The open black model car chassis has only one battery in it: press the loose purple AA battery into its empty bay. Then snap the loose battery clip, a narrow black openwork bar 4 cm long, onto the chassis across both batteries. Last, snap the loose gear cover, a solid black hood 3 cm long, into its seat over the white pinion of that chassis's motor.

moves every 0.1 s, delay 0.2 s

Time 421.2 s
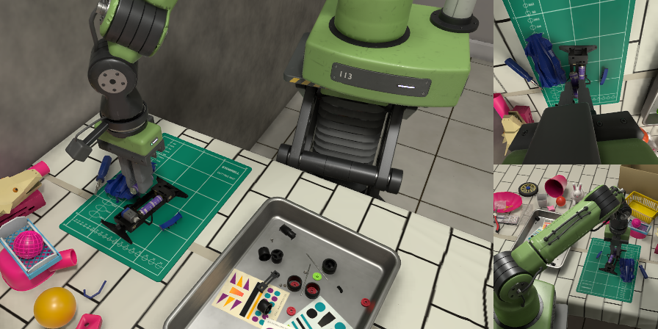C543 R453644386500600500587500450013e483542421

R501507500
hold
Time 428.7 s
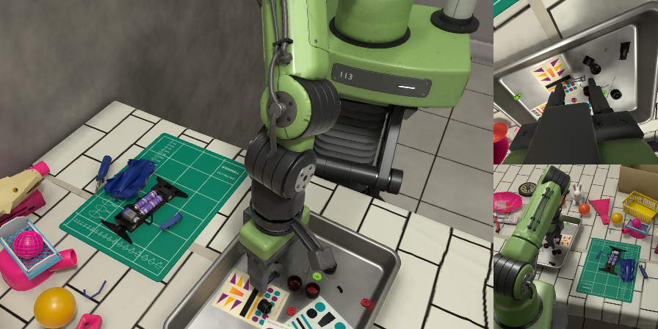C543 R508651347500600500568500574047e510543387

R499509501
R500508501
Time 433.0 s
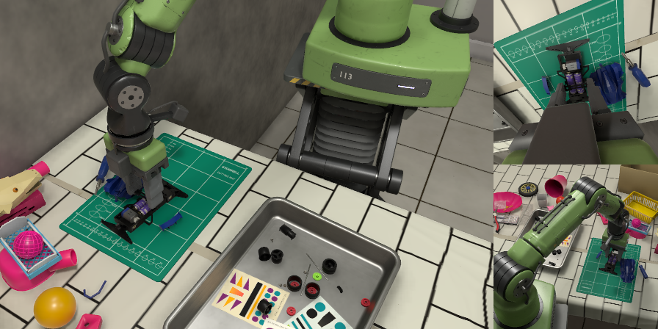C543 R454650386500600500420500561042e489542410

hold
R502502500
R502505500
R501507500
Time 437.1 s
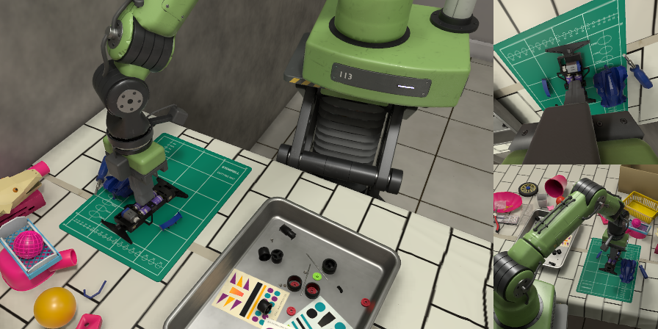C543 R454652386500600500421500561000e489543409

R502513501
R502517501
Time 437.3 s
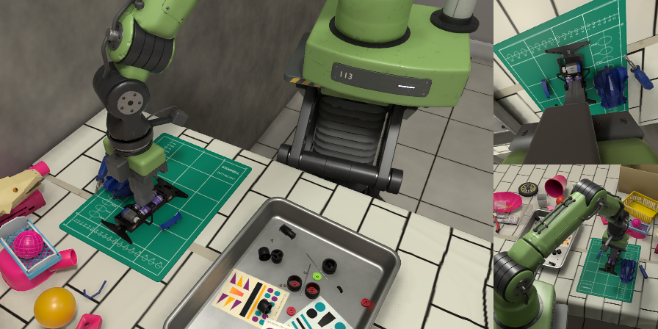C543 R454652385500600500421500561000e489544409

R502518501
hold
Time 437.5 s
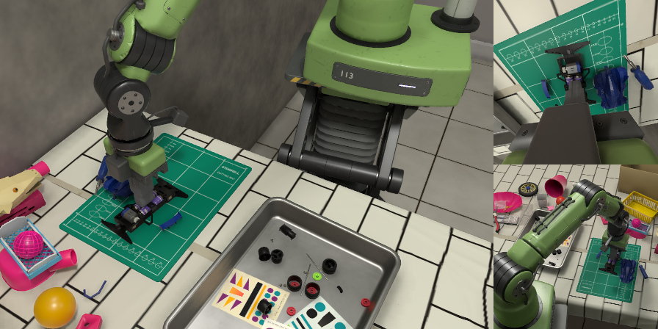C543 R454652385499600500421500561000e489544409

hold
R501511501
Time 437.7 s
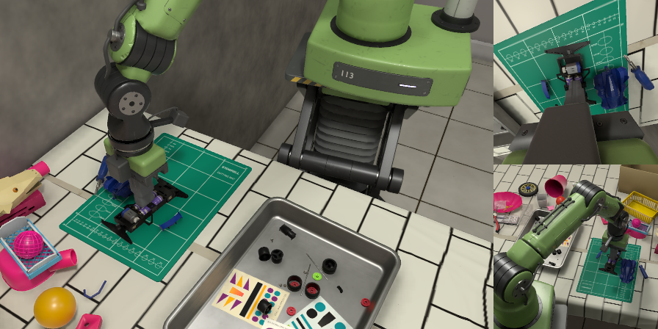C543 R454652385499600500421500561000e489545409

R501503501
R501488501
R505473501500501500500
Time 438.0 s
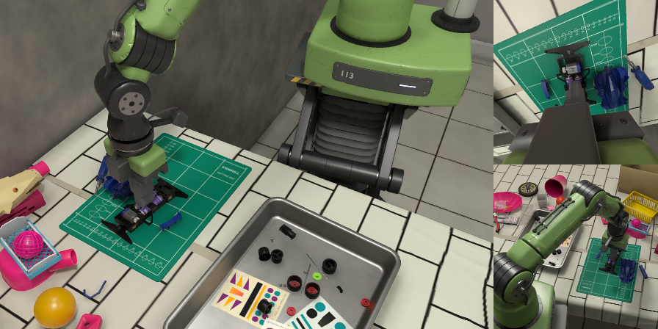C543 R454652385500600500421500561000e489545409

R520466498499502500500e510464504
R538472494499503500536e515463500
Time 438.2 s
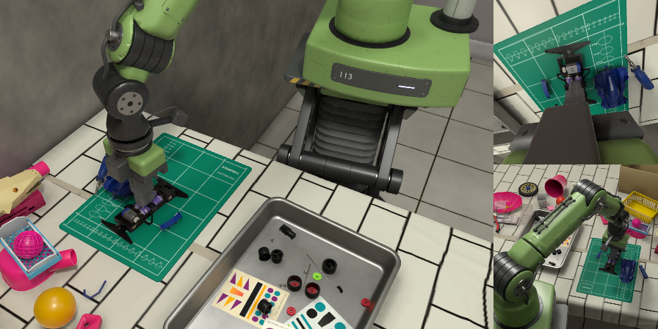C543 R454651385500600500421500561000e489543409

R550484490500503500500e518470493
R556494488501503500500e519479488
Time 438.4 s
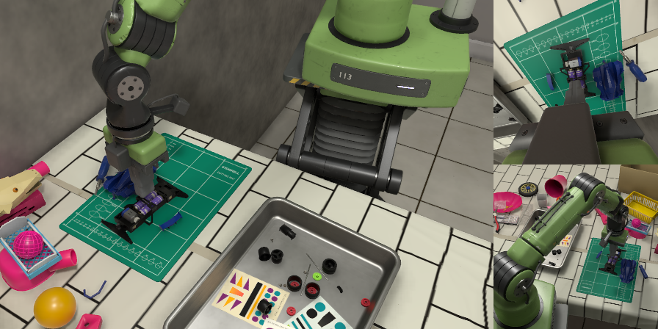C543 R457644385500600500422500562000e491536410

R558499488
R558500489500503500500
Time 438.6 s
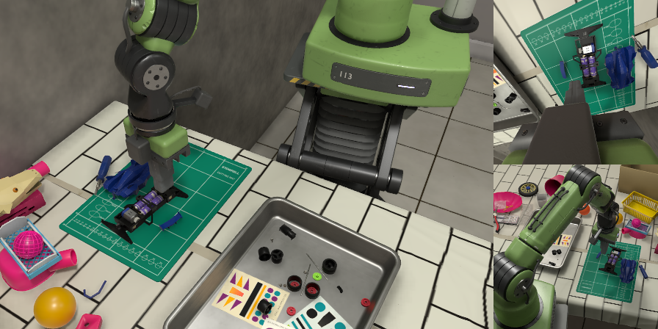C543 R467641383500600499423500564000e495529409

R558500489500503500500
R558500489500503500500
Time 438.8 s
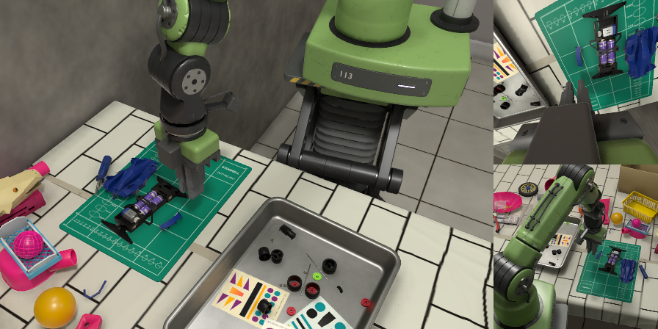C543 R479641380500600500424500565017e499526406

R557500489500502500500
R555501489500502500500
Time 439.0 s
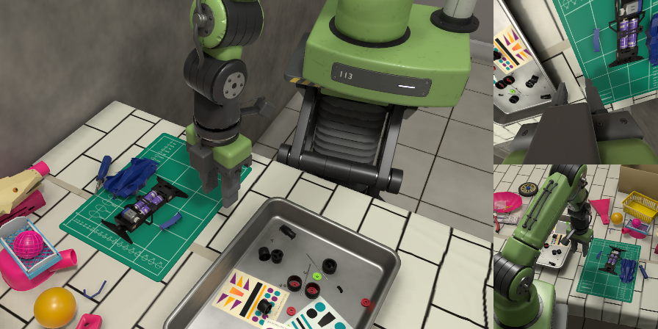C543 R491641378500600500426500567036e503523403

R544510491500503499500
R531519494500503499500
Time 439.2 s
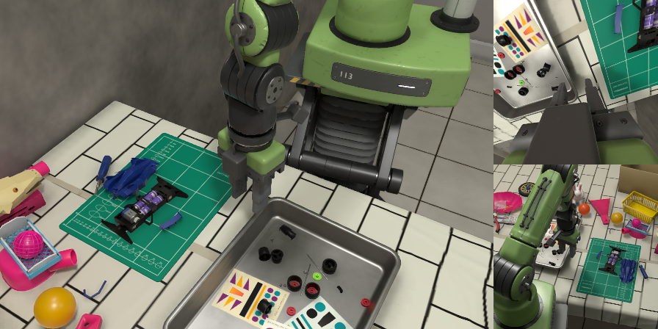C543 R503641376500600500427500568036e508522399

R515521498
R505516500
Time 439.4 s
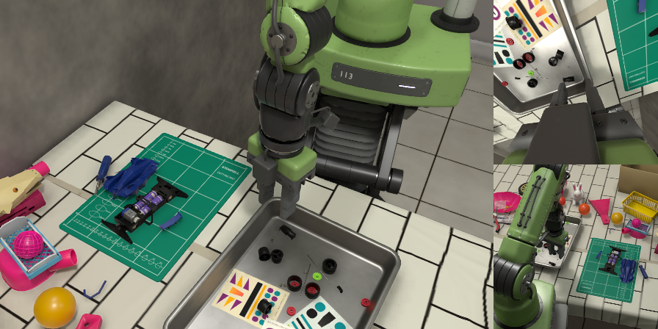C543 R513643373500600500428500570036e513523395

R500509501
hold
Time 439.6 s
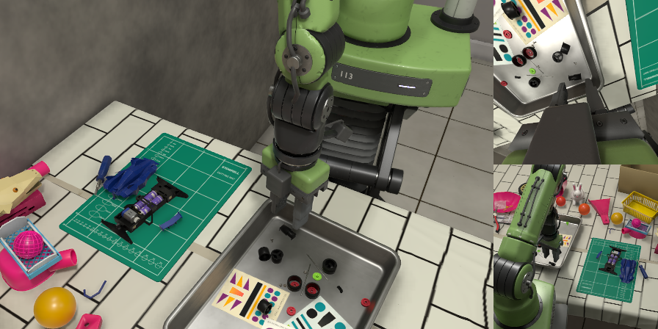C543 R517647373500600500429500571036e513527392

hold
hold
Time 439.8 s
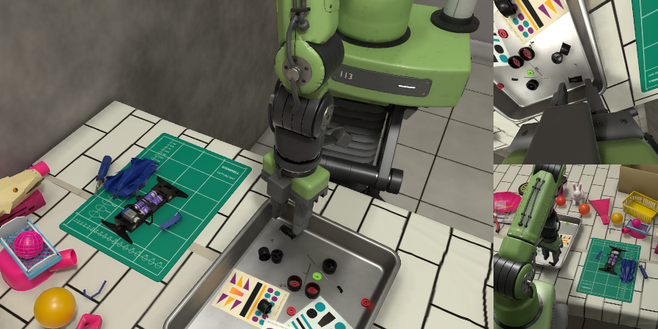C543 R517650373500600500430500571036e513529391

hold
R500502500
R500506500500501501500
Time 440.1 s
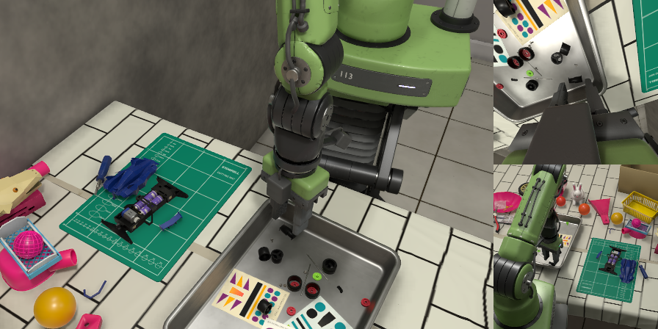C543 R517650373500600500429500571036e513529391

R500509500
R500510500
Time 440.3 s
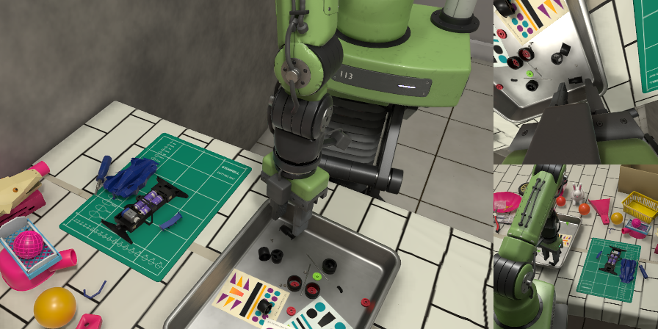C543 R517651372500600500430500571036e513529390

R500509501
R500507501
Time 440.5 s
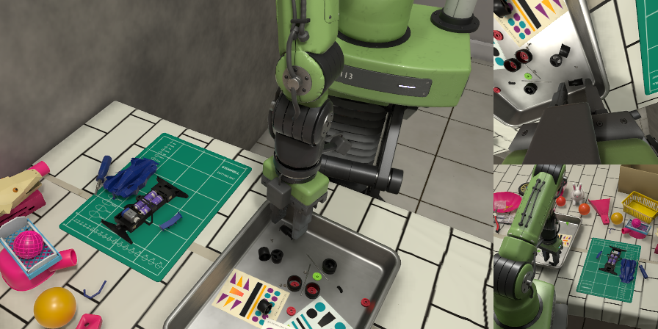C543 R517653372499600500430500572036e513531389

R500504501
hold
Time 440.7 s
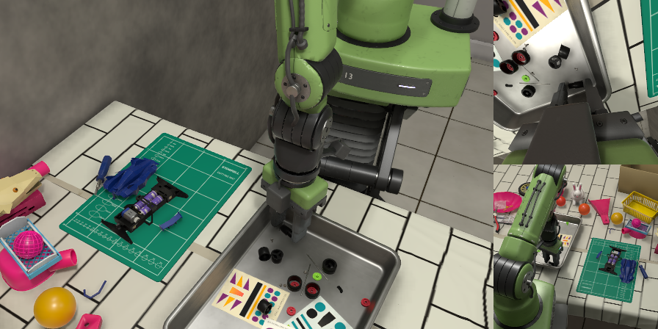C543 R517655372499600500430500572036e513533389

hold
R500498501500500500464
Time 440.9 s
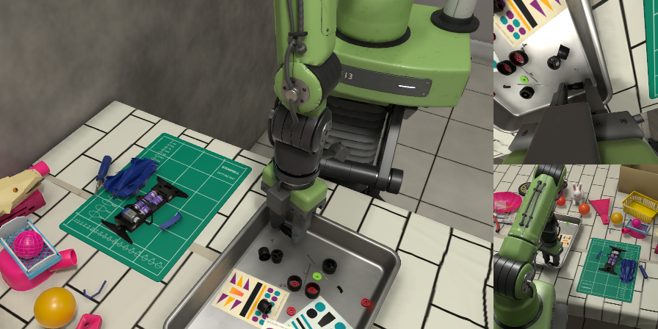C543 R517656372499600500430500572036e513535388

hold
hold
hold
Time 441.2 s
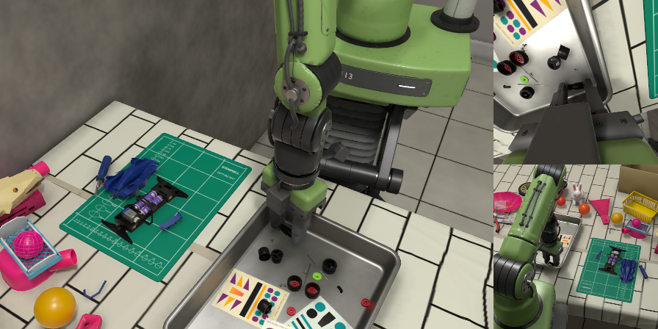C543 R517656372499600500430500572036e513534388

hold
hold
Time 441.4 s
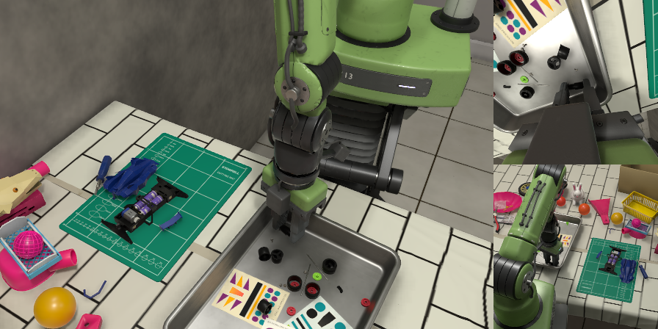C543 R517656372499600500430500572028e513534388

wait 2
R500494501
R500487501500499499500
R500475502500491499500
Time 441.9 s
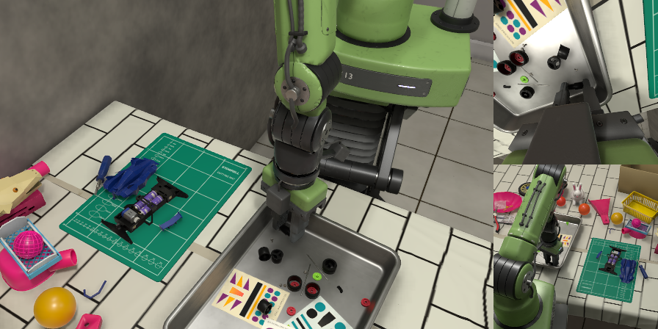C543 R517656372499600500430500572028e513534388

R498465502500482500500
R487464502500473500500
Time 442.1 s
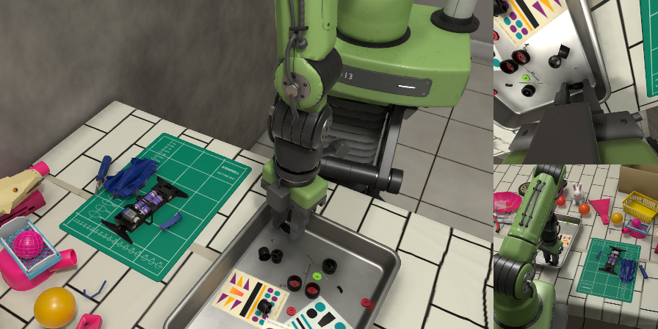C543 R517654372500600500430500571028e513532389

R473470502500469500500
R459483502500468499500
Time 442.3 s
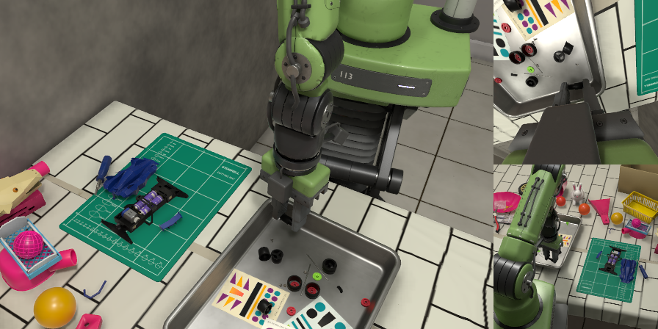C543 R517647373500600500422500562028e514526392

R450494503500468499500
R446500504500468500500
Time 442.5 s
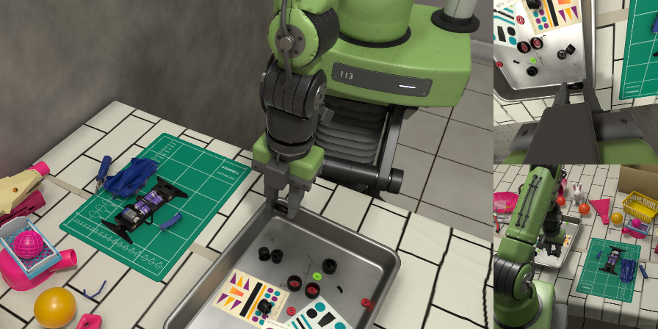C543 R512640373500600500410500543028e514521395

R445500503500469501500
R445500503500469500500
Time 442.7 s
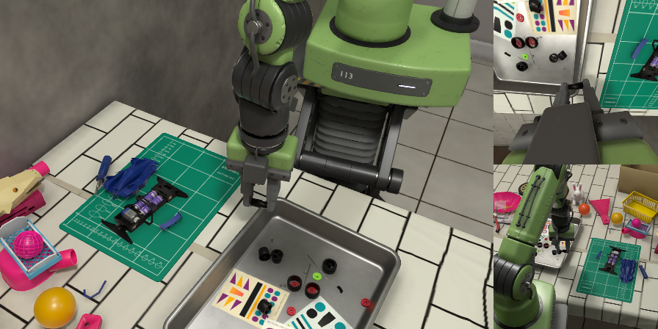C543 R502639373501600500402501522028e510521398

R446500503499469500500
R446500504499468500500
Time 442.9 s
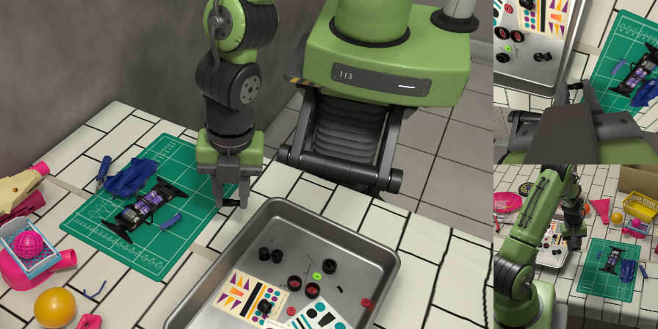C543 R490639374500600500400500499028e507523400

R446500503499469501500
R447501503500469501500
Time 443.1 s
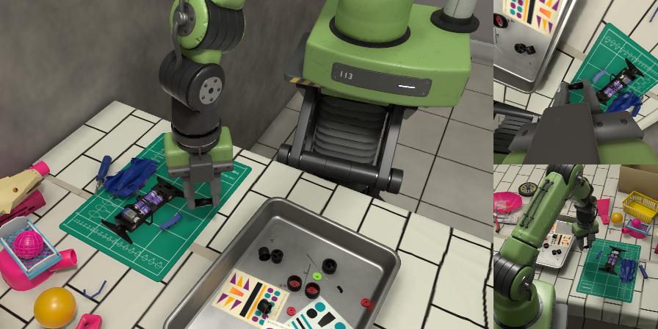C543 R479639374501600500403501477028e503527401

R451503503500469500500
R463512502499471500500
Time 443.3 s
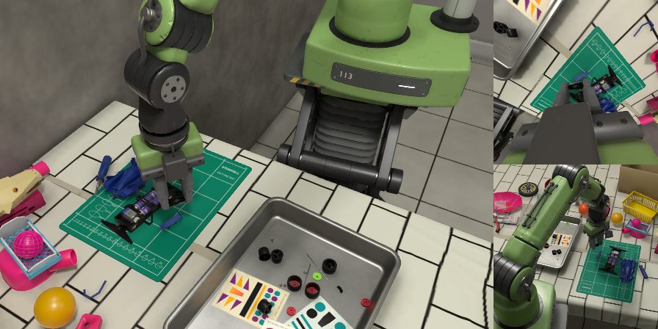C543 R467640375501600500410501456028e499531402

R477521501499476501500
R491521500499485501500
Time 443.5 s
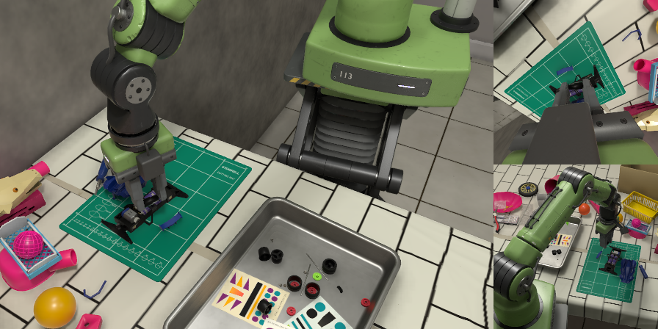C543 R457640375501600501422501437028e495538403

R498515500
R500507501
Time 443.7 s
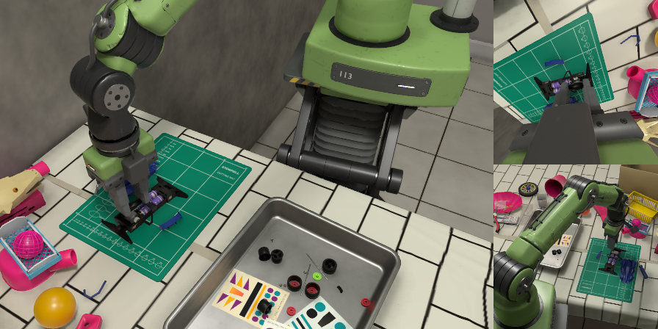C543 R451645375501600500435501424028e493545403

hold
hold
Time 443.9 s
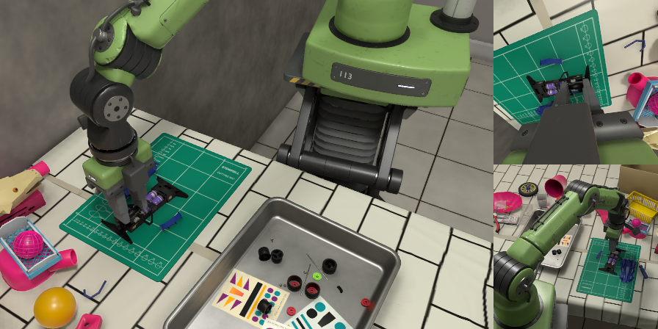C543 R451648375500600500439500420028e492548403

hold
hold
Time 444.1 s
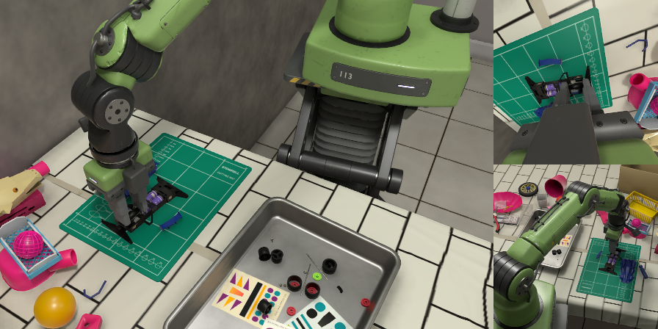C543 R450649375500600500439500421028e492549403

hold
R501502499
R502505499501499501500
R502508499
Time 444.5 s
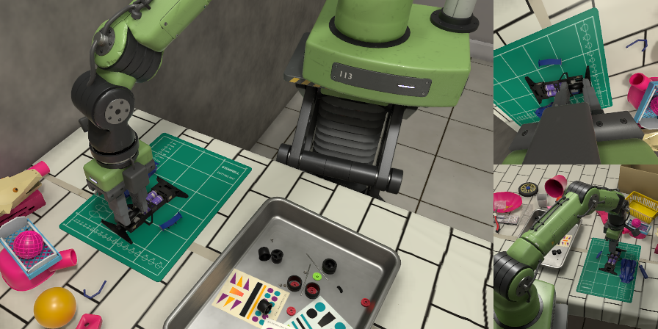C543 R450649375500600500439500421028e492549403

R501508500500500500500
R501508501
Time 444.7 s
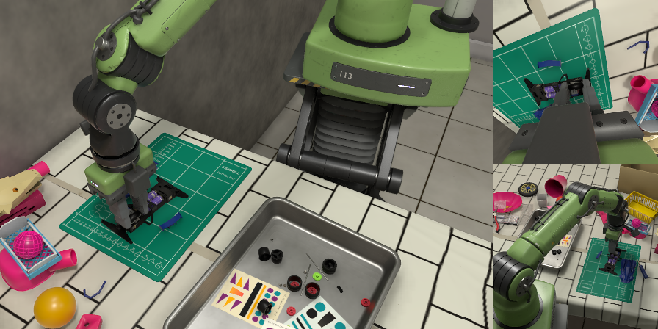C543 R451651375500600500440500420028e492550403

R501507501
R501507501
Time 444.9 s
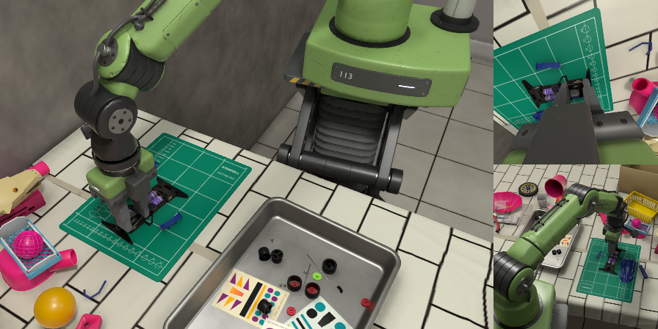C543 R451652375500600500439500420028e492551402

hold
hold
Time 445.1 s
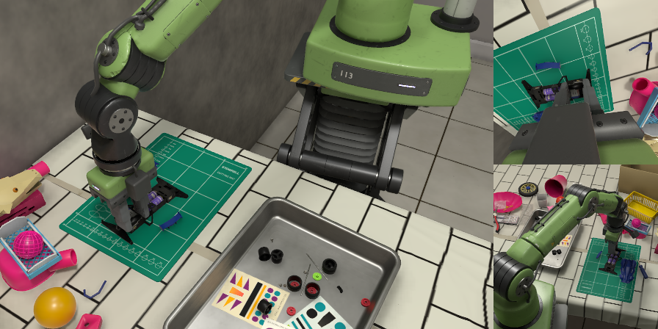C543 R451652375500600500439500420028e492552402

R501505501
R501503501
R501500501
R501498501
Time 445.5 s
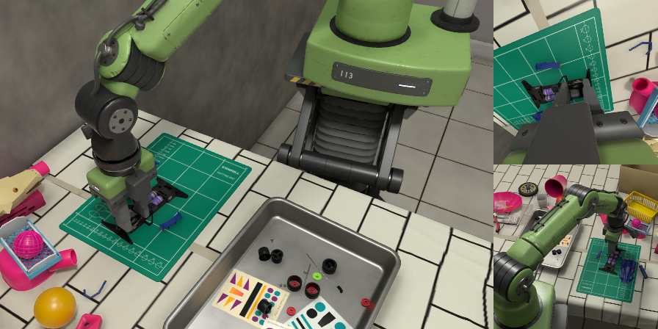C543 R451652375500600500439500420028e492552402

hold
R501498501500500500510
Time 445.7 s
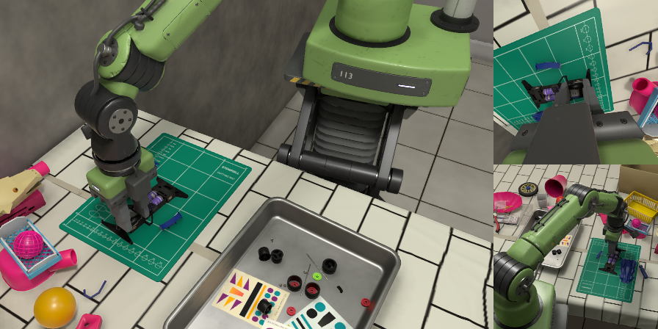C543 R451652375500600500439500420028e492552402

R500498501500500500506
hold
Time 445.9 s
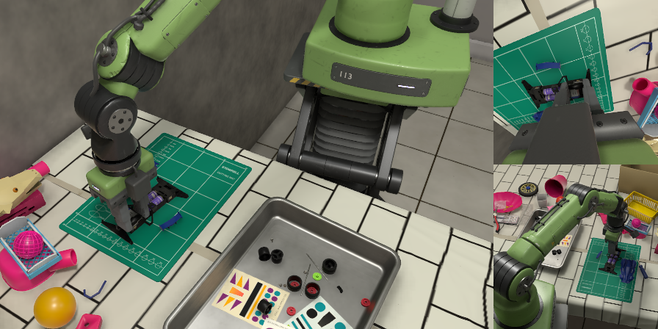C543 R451652375500600500439500420028e492551402

hold
R501497501
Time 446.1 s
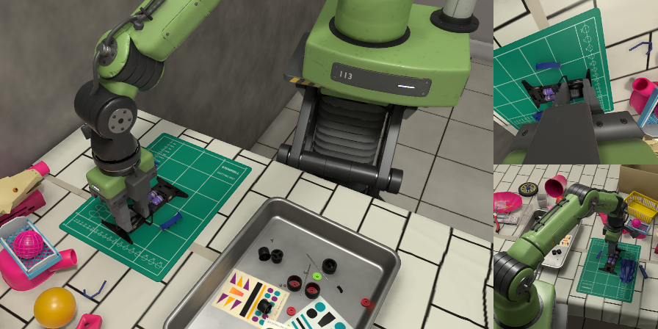C543 R451652375500600500439500420029e492551402

R501492500
R501485501
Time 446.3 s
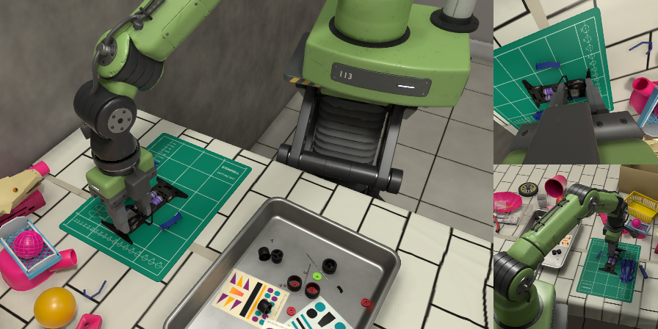C543 R451652375500600500439500420036e492552402

R505473504
R509462507500500500526
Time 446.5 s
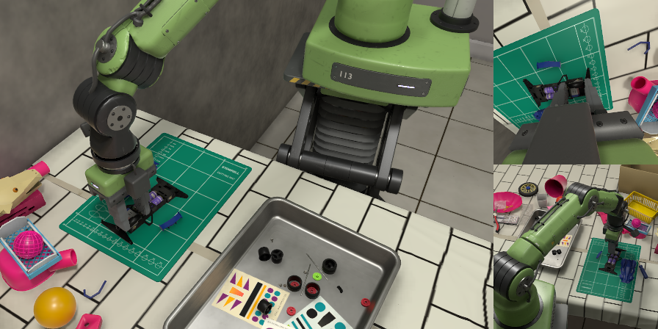C543 R451650375500600500439500420034e492550402

R511456508
R511458508e509461509
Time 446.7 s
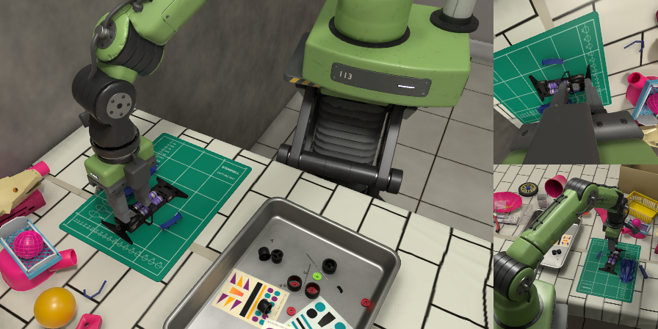C543 R452644376500600500439500420034e493546403

R509468506e507471509
R505480505e506483505
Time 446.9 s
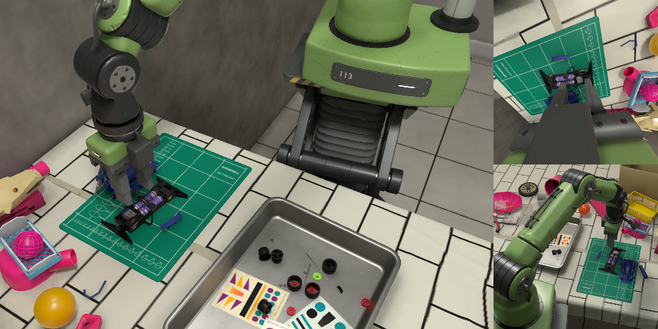C543 R454636377500600500439500420034e495537403

R503490503
hold
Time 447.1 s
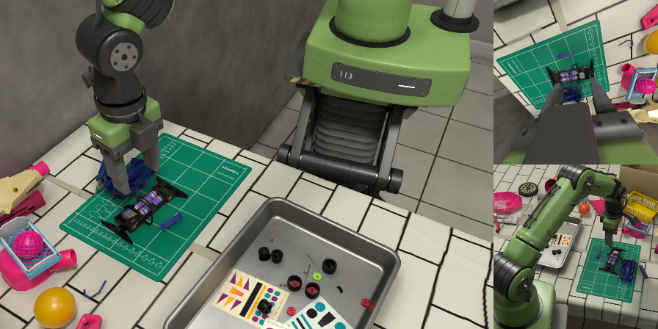C543 R456630378500600500439500420060e497530406

hold
hold
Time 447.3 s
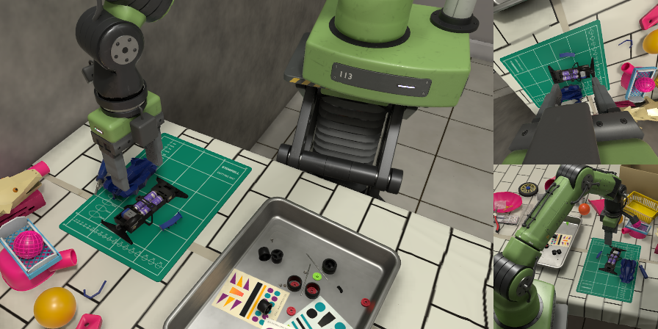C543 R456628379500600500439500420060e498528406

hold
hold
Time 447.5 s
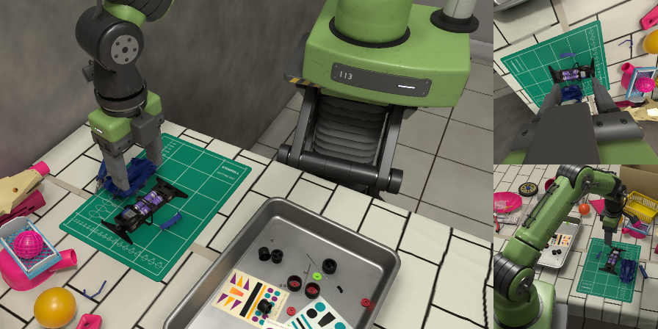C543 R456628379500600500439500420060e498528406

hold
hold
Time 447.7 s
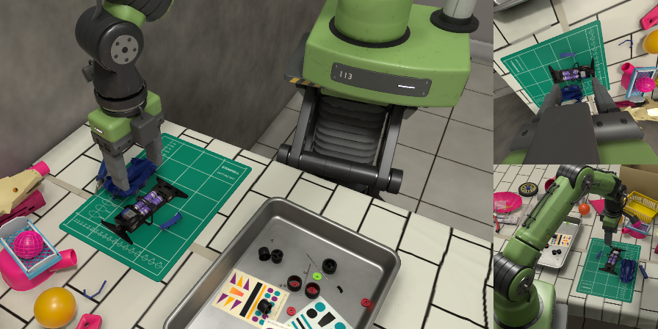C543 R456628379500600500439500420060e498528406

hold
hold
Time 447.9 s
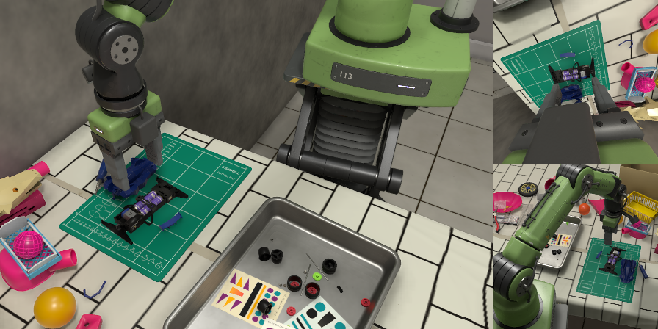C543 R456628379500600500439500420060e498528406

hold
hold
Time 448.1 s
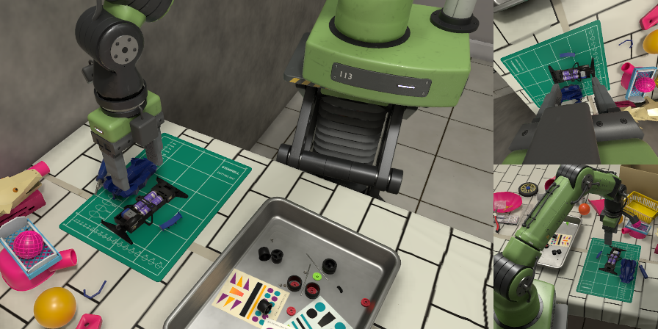C543 R456628379500600500439500420060e498528406

done
